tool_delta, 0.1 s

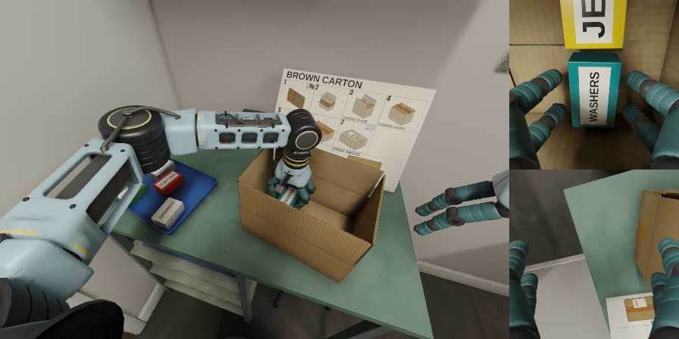R 311 276 132, 0 100 0, -85 0 52, 112, tips 18 -66 131, 19 66 131, -19 66 131, -19 -66 131. L 94 470 356, 0 100 0, -85 0 53, 56, tips 18 36 131, 19 -36 131, -19 -36 131, -19 36 131. Base. Head 18 46. Camera 514, 0 72 70, 100 0 0

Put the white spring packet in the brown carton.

R500500500500500500500t500500500i500500500m500500500r500500500 L500500438500500500501t500501500i500499500m500499500r500500500 B500500500
